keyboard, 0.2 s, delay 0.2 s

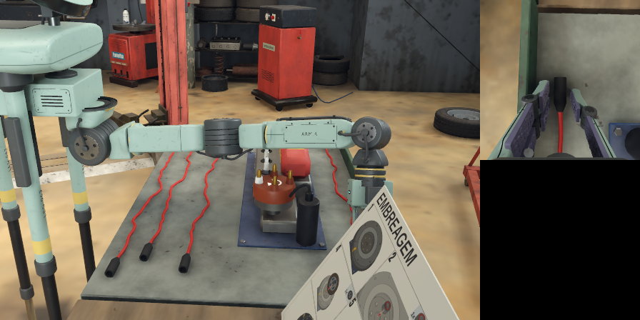R 276 541 828, -2 93 -37, -100 0 4, 30. Base. Camera 573, 0 38 93, 100 -1 0

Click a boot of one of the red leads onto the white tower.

-
